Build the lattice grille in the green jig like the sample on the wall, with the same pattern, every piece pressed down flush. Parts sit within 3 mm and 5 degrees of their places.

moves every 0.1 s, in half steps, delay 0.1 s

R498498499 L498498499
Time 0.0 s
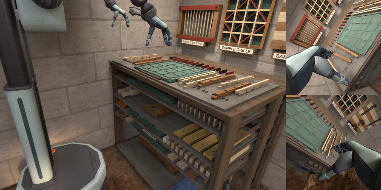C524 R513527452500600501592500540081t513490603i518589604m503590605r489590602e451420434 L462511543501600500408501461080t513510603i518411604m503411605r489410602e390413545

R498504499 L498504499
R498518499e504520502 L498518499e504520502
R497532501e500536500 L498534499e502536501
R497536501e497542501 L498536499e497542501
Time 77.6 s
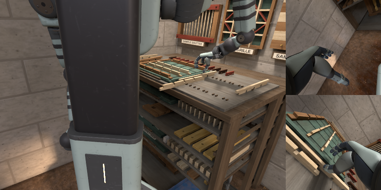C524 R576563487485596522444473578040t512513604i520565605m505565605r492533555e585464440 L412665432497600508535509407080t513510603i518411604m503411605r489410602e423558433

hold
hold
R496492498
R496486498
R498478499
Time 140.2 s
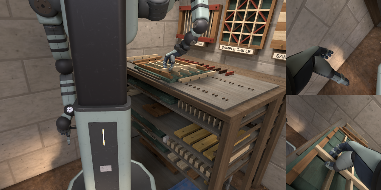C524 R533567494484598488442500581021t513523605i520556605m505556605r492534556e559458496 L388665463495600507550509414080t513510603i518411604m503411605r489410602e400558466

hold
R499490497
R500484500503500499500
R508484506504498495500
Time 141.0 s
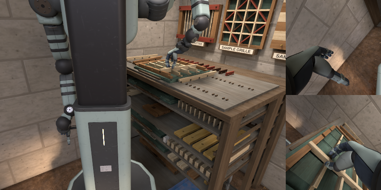C524 R538564498491599494441500581021t513523605i520556605m505556605r492534556e557454496 L388665463495600507550509414080t513510603i518411604m503411605r489410602e400558466

R523500518511500489500
R515500511507500492500
R508502506505500493500
R503510503
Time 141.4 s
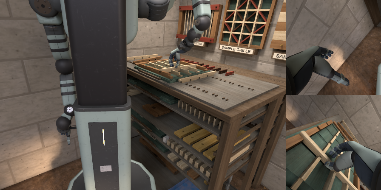C524 R543564502499600501441499581021t513523605i520556605m505556605r492534556e558454495 L388665463495600507550509414080t513510603i518411604m503411605r489410602e400558466

R500518500
R499514497
hold
hold
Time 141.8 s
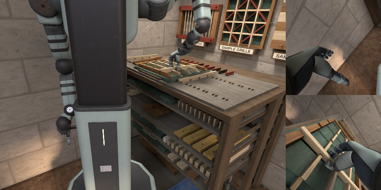C524 R543567502500600501441499581021t513523605i520556605m505556605r492534556e560456495 L388665463495600507550509414080t513510603i518411604m503411605r489410602e400558466

Rt500502500i500499500m500499500
Rt500506500i500496500m500496500
Rm500496500
Rt500506500i500496500m500495500
Rt500500499i500496500m500495500
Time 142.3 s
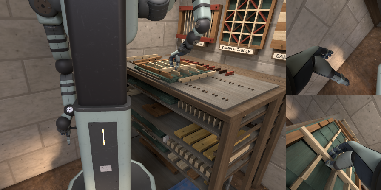C524 R543567502500600501441499581013t513527605i520553605m505553605r492534556e560456495 L388665463495600507550509414080t513510603i518411604m503411605r489410602e400558466

Rt500500499i500496500m500495500
Ri500495500m500495500
Ri500495500m500495500
Rt500499500i499495500m500499500
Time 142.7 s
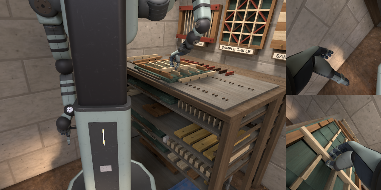C524 R543567502500600501441499581008t513526604i520548605m505547606r492534556e560456495 L388665463495600507550509414080t513510603i518411604m503411605r489410602e400558466

Rt500501500i499499500m500499499
Rt501517495i498494497m499493496r500500499
Rt504531486i497487493m499486492r500500497
Rt505537478i496481490m499481488
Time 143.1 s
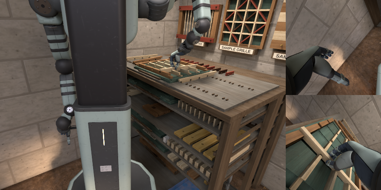C524 R543567502500600501441499581005t513528604i520546605m505546605r492534555e560456495 L388665463495600507550509414080t513510603i518411604m503411605r489410602e400558466

Rr500500498
R499498497502500501500m500481488r500500498
R500498494512504507500t505535479i496480490r500500498
R502500490520506515500r500500498
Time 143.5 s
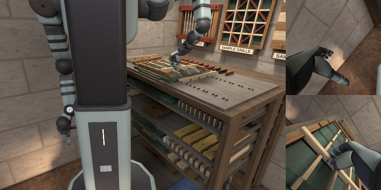C524 R543567502499600503441497581003t513530603i519546605m505546605r492534552e560457494 L388665463495600507550508414080t513510603i518411604m503411605r489410602e400558466

R505500489521504517500
R505502489518502514500i496480489m499479487r500500498
R504504491514502508500t505533480
R504504491
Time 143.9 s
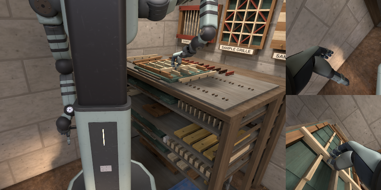C524 R544567501488598518445478581003t512532603i520547606m505548606r492534550e569464485 L388665463495600507550509414080t513510603i518411604m503411605r489410602e400558466

R500506494t505532482i495478488m499477485r500501498
R500510496496500498500
R499512497490500494500
R497514501485500489500
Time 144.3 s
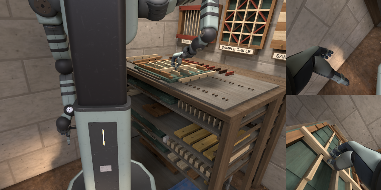C524 R544567501488598519446478581003t512532603i521547606m505548606r492535548e571466484 L388665463495600507550509414080t513510603i518411604m503411605r489410602e400558466

R496512500485500489500r500501499
R496512500486500492500
hold
Rt506534480i495480489m499479486
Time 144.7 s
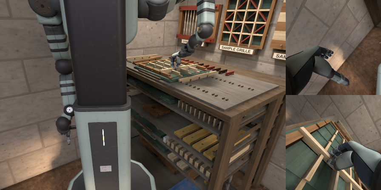C524 R543568502495599510445489583003t512530603i520546605m505546605r491536547e567461489 L388665463495600507550509414080t513510603i518411604m503411605r489410602e400558466

R499512497498498499500
hold
R499510497
R501504498505500504500
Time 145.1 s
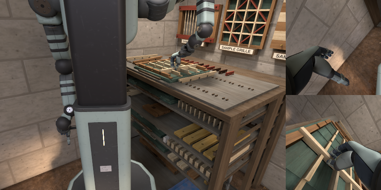C524 R543568502495599509444489582003t512530603i519546605m505546605r492536547e566461489 L388665463495600507550509414080t513510603i518411604m503411605r489410602e400558466

R502498496510500506500
R499498497512500507500
R498500499508500506500
R498504499505500504500
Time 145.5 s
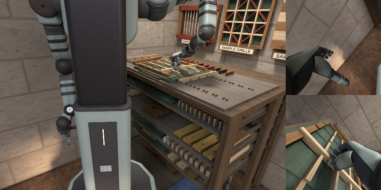C524 R543568501491598516445482581004t512530603i519546605m505546605r492536547e569463486 L388665463495600507550509414080t513510603i518411604m503411605r489410602e400558466

R497508501
R497510501498500499500
R498512499496500498500
R498512499
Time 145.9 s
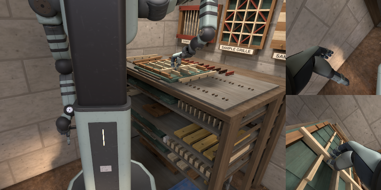C524 R543568502490598516445481581003t512530603i519546605m505546605r492536547e570465485 L388665463495600507550509414080t513510603i518411604m503411605r489410602e400558466

hold
Rt506535479i496481490m499481488
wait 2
R498504499
R500496500t504527487i496485493m499485492
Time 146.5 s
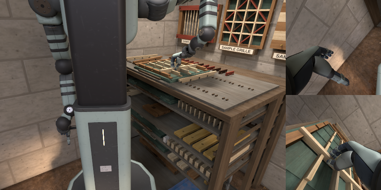C524 R543568502490598516445481581003t512530603i520546605m505546605r492536547e570464486 L388665463495600507550509414080t513510603i518411604m503411605r489410602e400558466

Rt501510497i499495498m500494498
R498498499t499500500i499500500m499500500
Rt499500500i499501500m499501500
Rt499500499
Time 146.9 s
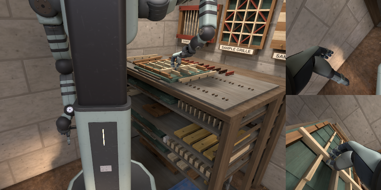C524 R544568502490598515445482581007t512528604i521547605m505547606r492536547e569464486 L388665463495600507550509414080t513510603i518411604m503411605r489410602e400558466

Rt500500499i499501499m500501499
Rt500498499i499503499m500503499
Rt500494500i500508500m500508499r500499503
Rt500494501r500498505
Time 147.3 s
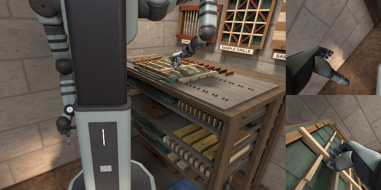C524 R544568502490598515445482581011t512526603i520549605m505550605r492536547e569464486 L388665463495600507550509414080t513510603i518411604m503411605r489410602e400558466

Rt500497501i500505500r500498505
R498496499t500500501i499501500m501501500r500499505
R498488499r500500504
R498478499
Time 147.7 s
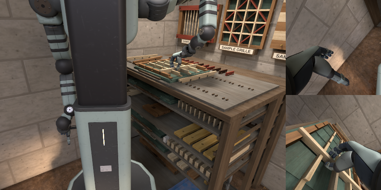C524 R544567502490598515445482581021t512522604i520555605m505556605r492533553e569463486 L388665463495600507550509414080t513510603i518411604m503411605r489410602e400558466

R500472504495500496500
R501472513490500492500r500500501
R503482525487500490500
R505494530485500489500
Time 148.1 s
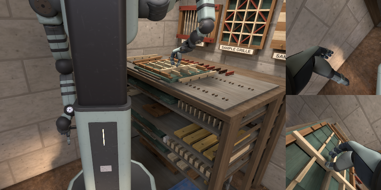C524 R544562504494599510444488582020t512522605i520555605m506556605r492534555e563457490 L388665463495600507550509414080t513510603i518411604m503411605r489410602e400558466

R505500524487502490500
R502502516490500492500
R501506507495500496500
R500510500498500499500
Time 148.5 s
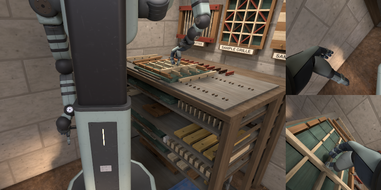C524 R545562510500600502444499583020t512522605i520555605m506556605r492534555e555451496 L388665463495600507550509414080t513510603i518411604m503411605r489410602e400558466

R499516497
R499520497
R499524497t501501500
R500532500
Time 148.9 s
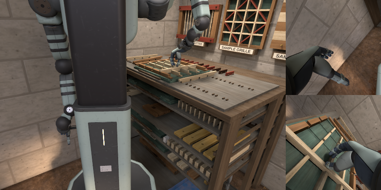C524 R545564509500600501444499583019t511524604i520555605m506556605r492534555e555453497 L388665463495600507550509414080t513510603i518411604m503411605r489410602e400558466

R502532501
R503530499t503500501
hold
Rt504500501
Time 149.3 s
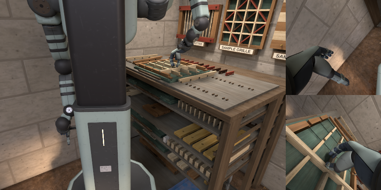C524 R545565509501600501444500583020t510523603i520555605m506556605r492534555e555454498 L388665463496600508550509414080t513510603i518411604m503411605r489410602e400558466

R503526499t504500502
R503518499t505501502
R504508500
R506494500
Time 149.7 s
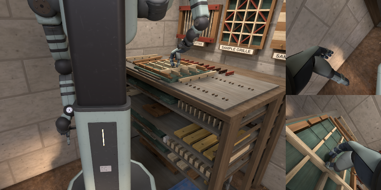C524 R545565510501600500444501583020t512523605i520555605m506556605r492534555e555454498 L388665463496600507550509414080t513510603i518411604m503411605r489410602e400558466

R513480501t504500501
R530478506502498501500t500499500
R547486511502496501500t498500499
R550496514t497500499
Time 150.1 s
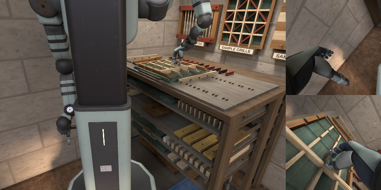C524 R551562511500600500443500582020t515523605i520555605m506556605r492534555e554451497 L388665463495600507550509414080t513510603i518411604m503411605r489410602e400558466

R543502511500498500500
R529504508
R516504504
R504502500500500500500
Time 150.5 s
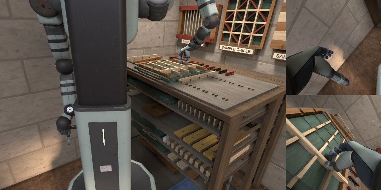C524 R559562514500600500442500581020t513523605i520555605m506556605r492534555e557453495 L388665463495600507550509414080t513510603i518411604m503411605r489410602e400558466

hold
hold
R500508500
R500518500
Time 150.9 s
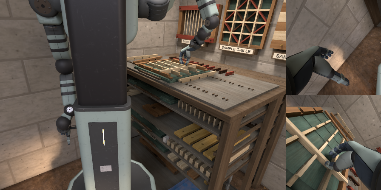C524 R560563514500600500442500581020t513523605i520555605m506556605r492534555e557454495 L388665463495600507550509414080t513510603i518411604m503411605r489410602e400558466

R499522497
R499520497t500502500i500499500m500499500
R499514497t500505500i500496500m500496500
R497508497t500505500
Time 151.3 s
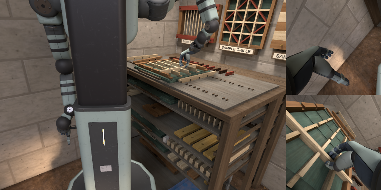C524 R560568514500600500442500581018t513524605i520555605m506555605r492534555e560457495 L388665463495600507550509414080t513510603i518411604m503411605r489410602e400558466

R496504498t500505500i500496500m500496500
Rt500505500i500496500m500496500
Rt500500499i500496500m500496500
Rt500500499i500496500m500496500
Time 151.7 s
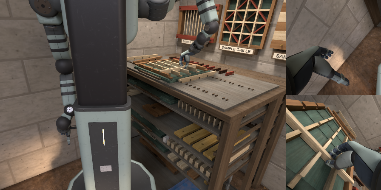C524 R560569514500600500442500581009t513528605i520549605m506550605r492534555e560458495 L388665463495600507550509414080t513510603i518411604m503411605r489410602e400558466

Ri500495500m500496500
Ri500495500m500495500
Rt500504499i500499499m499500499
Rt501509497i499498498m499498498r500500499
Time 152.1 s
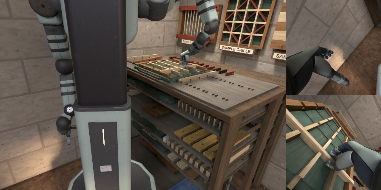C524 R560569514500600500442500581008t513526605i520546606m506546606r492534555e560458495 L388665463495600507550509414080t513510603i518411604m503411605r489410602e400558466

Rt501514496i499496498m499496498r500500497
Ri499494498m500495498
hold
Rm500494497r500500498
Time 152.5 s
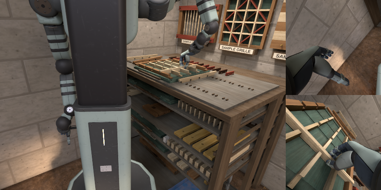C524 R560569514500600500442500581006t513528604i520547605m506547605r492534553e560458495 L388665463495600507550509414080t513510603i518411604m503411605r489410602e400558466

Rr500500498
R499498497502498501500t501516495i498492497m499493497r500500498
R500496496513498510500t503527487i496486493m499487493r500500498
R500496494522500515500t505536479i495481490m498483489r500501498
R500500496t505536478m497483489r500501498
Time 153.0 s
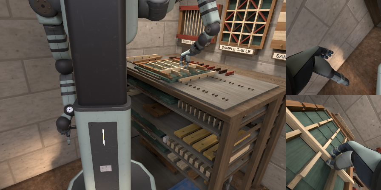C524 R560568514495600507442492581004t513529604i518546605m508546605r492534550e563460493 L388665463495600507550509414080t513510603i518411604m503411605r489410602e400558466

R499502497500500500500t505536479i497480490m496482489
R498502499504500502500m497481488r500501498
R499504497511500509500i495479489
R499506497505500504500
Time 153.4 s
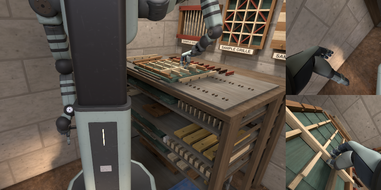C524 R560569513492599512442486580004t513530604i520546605m506546605r492535548e566463490 L388665463495600507550509414080t513510603i518411604m503411605r489410602e400558466

R498508499493500495500
hold
R498510499500500500500
hold
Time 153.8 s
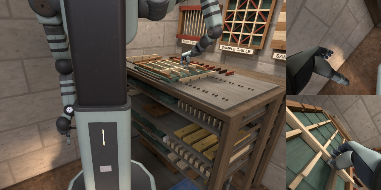C524 R560569513493599511442487580004t513530604i520546605m505546605r492536547e566463490 L388665463495600507550509414080t513510603i518411604m503411605r489410602e400558466

R499510497502500501500
hold
hold
R498502499
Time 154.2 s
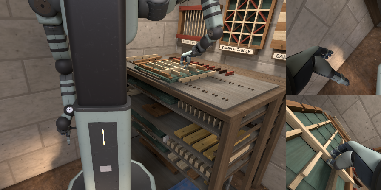C524 R560569513492599512442485580004t513530604i520546605m505546605r492536547e567464489 L388665463495600507550509414080t513510603i518411604m503411605r489410602e400558466

R500496500t504528487i497484493m499485492r500501500
Rt501510497i499494498m499495498r500501500
Rt500499500i501500500m501500500r500499500
Ri501501500r500499500
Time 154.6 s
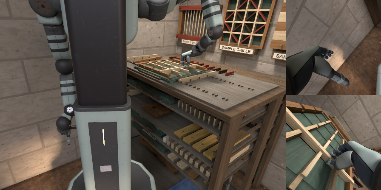C524 R560569514492599512442486580005t512529604i518547606m504547605r492536547e567463489 L388665463495600507550509414080t513510603i518411604m503411605r489410602e400558466

Rt500500499i500501499m501501499
Rm500501499
Rt500498500i501503500m500503500
Rt500495500i501508500m500507500r500499502
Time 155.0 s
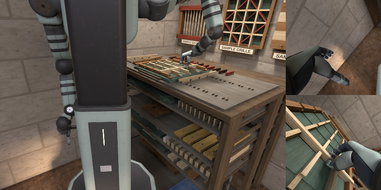C524 R560569514492599512442486580009t513527604i519548605m506549605r492535547e567463489 L388665463495600507550509414080t513510603i518411604m503411605r489410602e400558466

Rt500494500r500499504
Rt500497500i500504500r500499506
R499496497
R499486497r500500504
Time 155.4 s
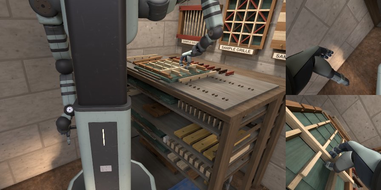C524 R560569514492599512442486580021t513522604i520556605m506555605r492534552e567463489 L388665463495600507550509414080t513510603i518411604m503411605r489410602e400558466

R494476498t500501500
R483470493497500497500r500500502
R469470487493500495500
R450480484488500493500
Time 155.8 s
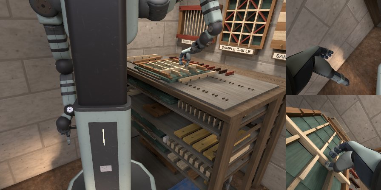C524 R558564513493599510442488580020t513523604i520555605m506555605r492534555e564459491 L388665463495600507550509414080t513510603i518411604m503411605r489410602e400558466

R441494480487500490500
R449500481489500491500
R465502486492500494500
R481506492
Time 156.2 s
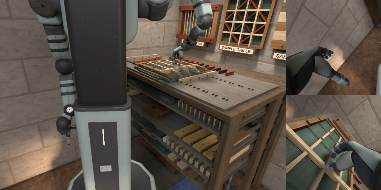C524 R547562509499600501441499581020t513523604i520555605m506555605r492534555e555453497 L388665463495600507550509414080t513510603i518411604m503411605r489410602e400558466

R493510497
R498516499
R498520499
R499522497t500500501
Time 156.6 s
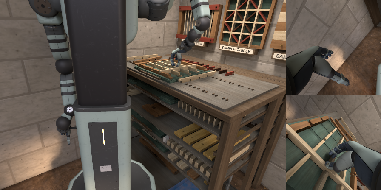C524 R546565509500600501442499581020t513523604i520555605m506555605r492534555e555454498 L388665463495600507550509414080t513510603i518411604m503411605r489410602e400558466

R499530497
R500532500
hold
Rt503501502
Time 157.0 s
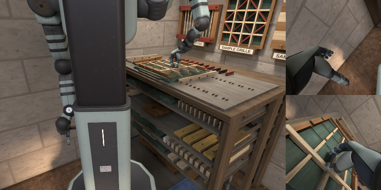C524 R545565509501600500442500581021t510522604i520555605m506555605r492534555e555455499 L388665463496600508550509414080t513510603i518411604m503411605r489410602e400558466

Rt504501502
R504526500t504502502
R504518500t505502501
R504508500t505502501
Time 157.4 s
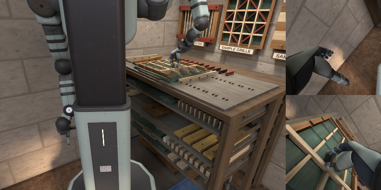C524 R545565509501600499442501581021t511522605i520555605m506555605r492534555e554454499 L388665463496600507550509414080t513510603i518411604m503411605r489410602e400558466

R500490496503496503500
R493472491504492502500t503502500
R483470484504482502500t500500499
R473480476502472501500t498499499
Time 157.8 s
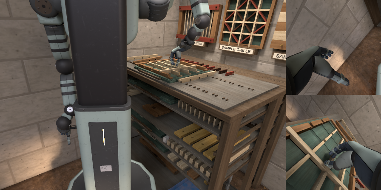C524 R545562508501600500438500578019t515524605i520555605m506555605r492534555e553452499 L388665464495600507550509414080t513510603i518411604m503411605r489410602e400558466

R469490474500466500500
R469494474500464500500
R468498474500464500500t499500500
R466498471500464500500
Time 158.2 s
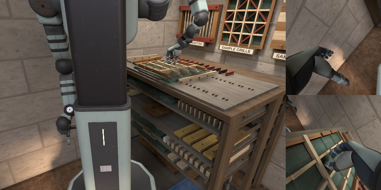C524 R538560503500600501420500559020t513523604i520555605m506555605r492534555e549450500 L388665463495600507550509414080t513510603i518411604m503411605r489410602e400558466

R466498471500464500500
R468498472500464500500
R471500475500466500500
R473500476500470500500
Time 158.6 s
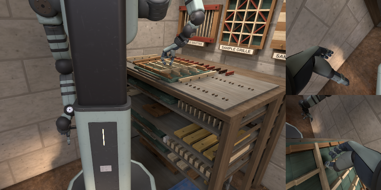C524 R531560497500600501406500535020t513523605i520555605m506555605r492534555e545450504 L388665463495600507550509414080t513510603i518411604m503411605r489410602e400558466

R478500480500476500500
R483498484500480500500
R487498488498486499500
R490500492498492499500
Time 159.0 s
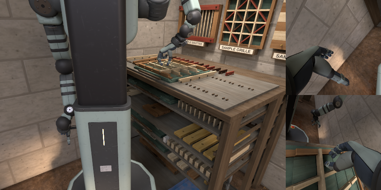C524 R527560494500600501402500518020t513523605i520555605m506555605r492534555e541450506 L388665463495600507550509414080t513510603i518411604m503411605r489410602e400558466

R495500496500496500500
hold
hold
R499498497
hold
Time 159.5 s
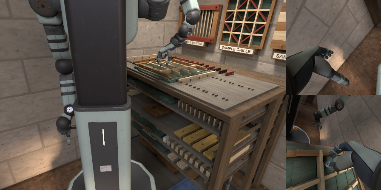C524 R526560493500600500401500515020t513523605i520555605m506555605r492534555e540450507 L388665463495600507550509414080t513510603i518411604m503411605r489410602e400558466

R496502498
R496506498
R498510499
R498512499
R499514497
